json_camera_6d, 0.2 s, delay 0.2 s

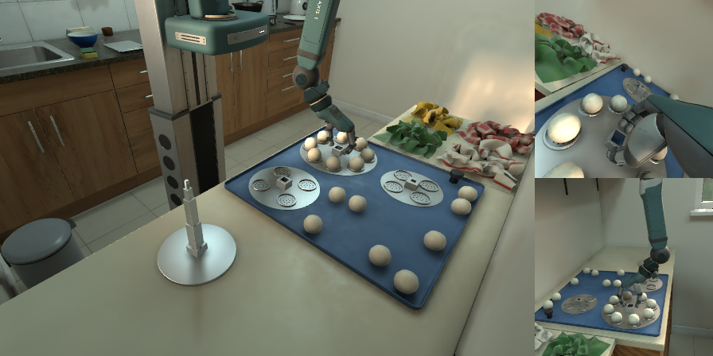R 224 -100 933, 10 71 69, 74 41 -53, 38, tips 15 20 124, 21 74 125, 4 73 125. Base. Camera 494, 3 -81 -59
{"arm": {"position": [0.224, -0.100, 0.933], "rotation": [0.669, -0.567, 0.481, 0.736, 0.415, -0.535], "gripper": 0.038, "thumb": [0.015, 0.020, 0.124], "index": [0.021, 0.074, 0.125], "middle": [0.004, 0.073, 0.125]}, "base": [0.000, 0.000, 0.000]}

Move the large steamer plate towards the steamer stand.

{"arm": {"position": [0.223, -0.089, 0.941], "rotation": [0.669, -0.567, 0.481, 0.736, 0.415, -0.535], "gripper": 0.024, "thumb": [0.015, 0.027, 0.124], "index": [0.021, 0.065, 0.125], "middle": [0.004, 0.064, 0.125]}, "base": [0.000, 0.000, 0.000]}
